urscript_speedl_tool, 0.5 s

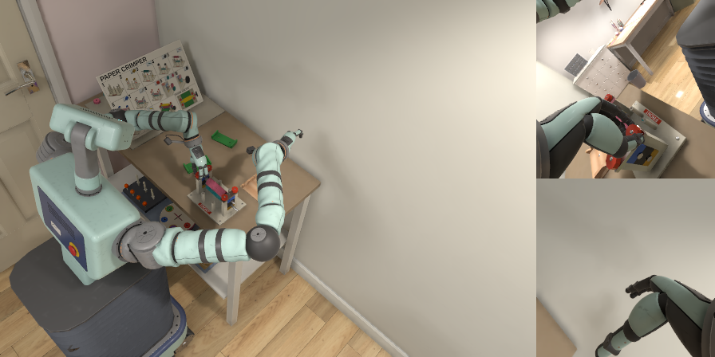R 170 1051 982, 27 88 39, 50 -48 72, 81, tips 13 -10 103, 18 89 104, 3 90 105. L -138 1241 999, 0 100 0, -62 0 79, 13, tips 22 -26 103, 20 -54 106, 4 -47 104. Base. Camera 1363, 7 78 62, 100 -9 0

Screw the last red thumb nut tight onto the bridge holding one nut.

speedl(in_tool([0.000, 0.000, 0.000, 0.00, 0.00, 0.00]), a=5) # right
rq_move(0) # right
set_thumb([0.000, 0.000, 0.000]) # right
set_index([0.000, 0.000, 0.000]) # right
set_middle([0.000, 0.000, 0.000]) # right
speedl(in_tool([0.000, 0.000, 0.000, 0.00, 0.00, 0.00]), a=5) # left
rq_move(163) # left
set_thumb([-0.004, 0.024, 0.003]) # left
set_index([0.000, -0.021, 0.001]) # left
set_middle([0.001, -0.028, 0.002]) # left
set_base([0.000, 0.000, 0.000])
